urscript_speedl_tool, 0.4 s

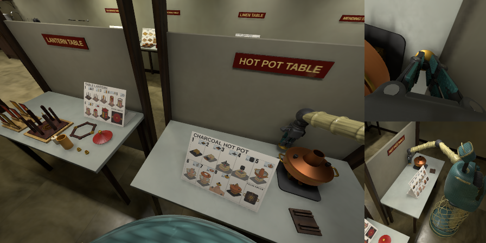R 675 724 591, 0 100 0, 34 0 94, 16. Base. Camera 812, 0 67 74, 100 0 0

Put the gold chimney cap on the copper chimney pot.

speedl(in_tool([-0.017, -0.040, -0.233, 0.00, 0.00, 0.00]), a=5)
rq_move(255)
set_base([0.000, 0.000, 0.000])
